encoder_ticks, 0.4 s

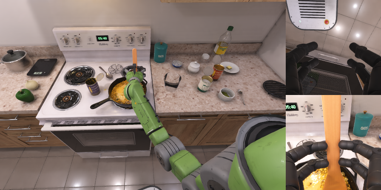R joints -11 2 39 64 124 47 -58, 753 -183 1098, 93 -28 -25, -29 -96 0, 17, tips 18 -17 128, 18 17 131, -18 17 131, -18 -16 128. L joints -3 -53 12 127 148 104 61, 166 193 826, 0 0 -100, 0 100 0, 59, tips 18 38 147, 18 -38 147, -18 -38 147, -18 38 147. Torso joints 800. Base. Head -18 50. Camera 104 -24 1643, 61 -20 -77, -31 -95 0
1923,2072,2497,2771,3454,2583,1384,17,18,-17,128,18,17,131,-18,17,131,-18,-16,128,2013,1444,2189,3489,3727,3226,2738,59,18,38,147,18,-38,147,-18,-38,147,-18,38,147,800,0,0,2048,1846,2617

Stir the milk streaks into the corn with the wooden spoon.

1944,2105,2485,2740,3474,2558,1380,2,18,-3,121,18,-8,112,-18,-9,111,-18,8,112,2012,1443,2188,3490,3727,3225,2740,60,18,37,147,18,-38,147,-18,-38,147,-18,38,147,800,0,0,2048,1846,2617
